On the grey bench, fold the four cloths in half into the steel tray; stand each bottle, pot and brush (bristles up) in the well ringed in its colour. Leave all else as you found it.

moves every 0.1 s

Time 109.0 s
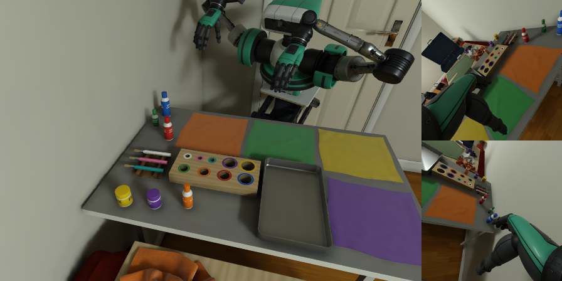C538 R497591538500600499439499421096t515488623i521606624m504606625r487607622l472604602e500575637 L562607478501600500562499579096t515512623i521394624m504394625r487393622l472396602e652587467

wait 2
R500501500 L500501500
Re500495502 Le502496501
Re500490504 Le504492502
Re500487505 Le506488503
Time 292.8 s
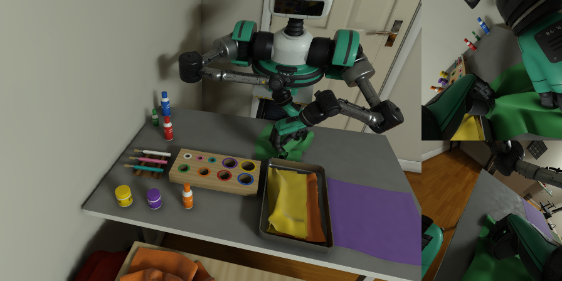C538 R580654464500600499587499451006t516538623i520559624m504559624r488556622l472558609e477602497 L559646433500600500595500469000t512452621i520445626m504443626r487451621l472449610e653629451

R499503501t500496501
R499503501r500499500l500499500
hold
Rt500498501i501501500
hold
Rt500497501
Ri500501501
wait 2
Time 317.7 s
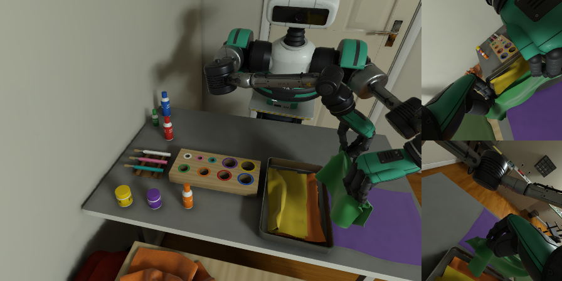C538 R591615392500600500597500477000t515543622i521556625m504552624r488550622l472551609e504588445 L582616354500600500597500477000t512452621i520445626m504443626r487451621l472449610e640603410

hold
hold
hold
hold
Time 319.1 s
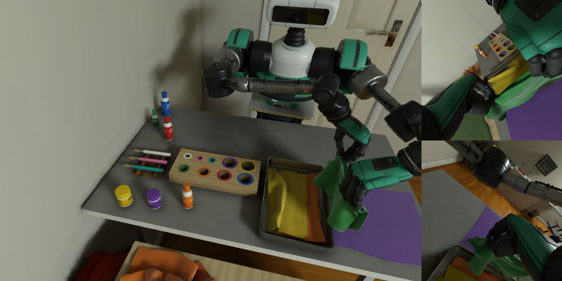C538 R590621392500600500597500477000t515543622i521556625m504552624r488550622l472551609e503590445 L581622354500600500597500477000t512452621i520445626m504443626r487451621l472449610e641606411

R491517503500500499500e487507503 L491516502
R489516503e487509503 L489516503
R487514503 L487514503
R486513504 L486513503
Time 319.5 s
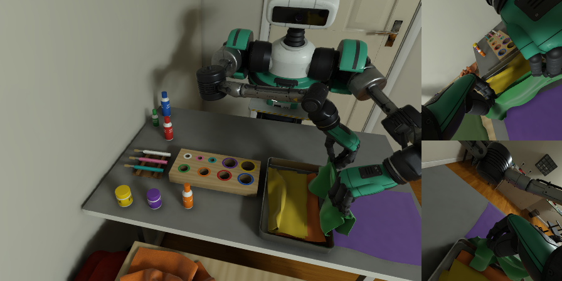C538 R586628394500600500597500477000t515543622i521556625m504552624r488550622l472551609e497594447 L577628355500600500597500477000t512452621i520445626m504443626r487451621l472449610e640610411

R485512505 L484512504
R484511505 L483511505
R483510504 L483510504
R483511504 L484511504
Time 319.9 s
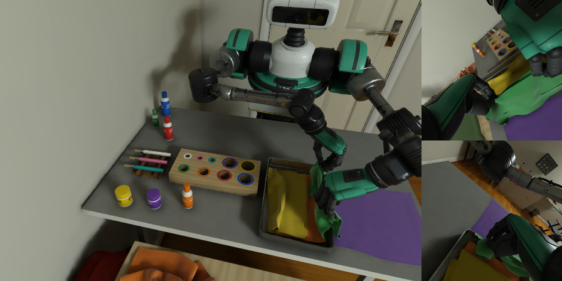C538 R579632395500600500597500477000t515543622i521556625m504552624r488550622l472551609e491597449 L570633357500600500597500477000t512452621i520445626m504443626r487451621l472449610e638612411

R484511504 L484511504
R484511504 L484510504
R484510504 L484510504
R484510504 L483511504
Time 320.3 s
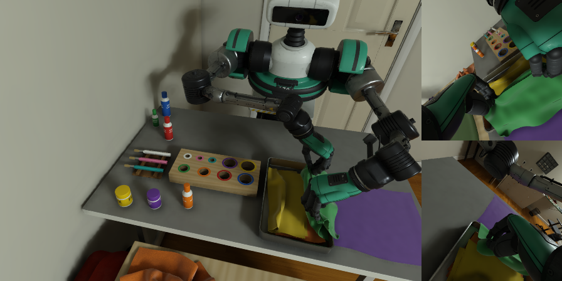C538 R573636397500600500597500477000t515543622i521556625m504552624r488550622l472551609e485600452 L564637358500600500597500477000t512452621i520445626m504443626r487451621l472449610e635614412

R484510505e487503508 L484511504
R483511504e486502509 L484510504
R483510504 L483510504
R484510504r500499500 L483510504
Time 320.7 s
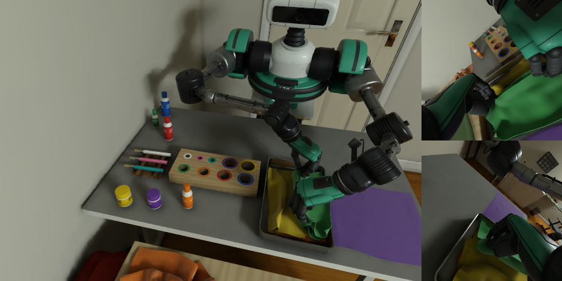C538 R566641398500600500597500477000t515543622i521556625m504552624r488550622l472551609e480602456 L556642360500600500597500477000t512452621i520445626m504443626r487451621l472449610e631616412

R486508504 L485508504
R487507504 L488507503
R491505503 L491505502
R494504502 L493504502
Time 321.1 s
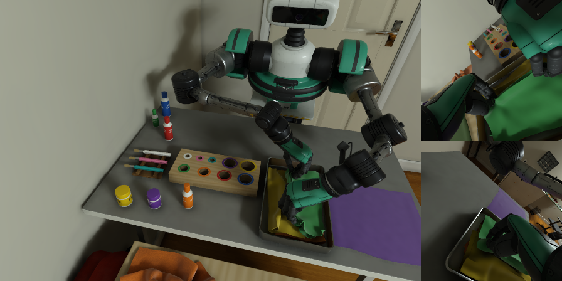C538 R561644400500600500597500477000t515543622i521556625m504552624r488549622l472551609e476604459 L552644361500600500597500477000t512452621i520445626m504443626r487451621l472449610e628617412

R497502501
hold
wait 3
R499500500 L500500500
R498501500 L499501500
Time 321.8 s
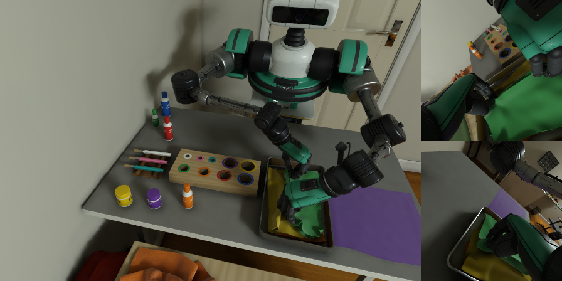C538 R561645400500600500597500477000t515543622i521556625m504552624r488549622l472551609e475604459 L551645361500600500597500477000t512452621i520445626m504443626r487451621l472449610e627618412

R497502501 L498503500
R497503501 L497504501
R496503501 L496504501
R495504501 L495503501499500501500
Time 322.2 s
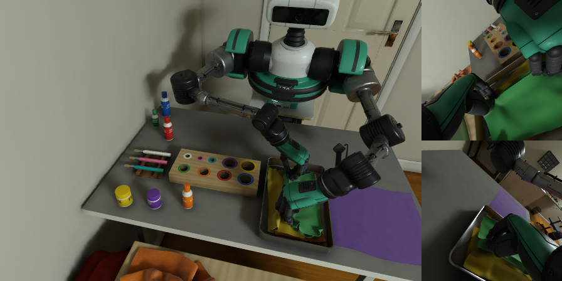C538 R559646400500600500597500477000t515543622i521556625m504552624r488549622l472551609e475604460 L550646362500600500597500477000t512452621i520445626m504443626r487451621l472449610e627618412

R494503502 L494503501
R494502502 L494502502
R494501502 L494501502
R495501502 L495500501
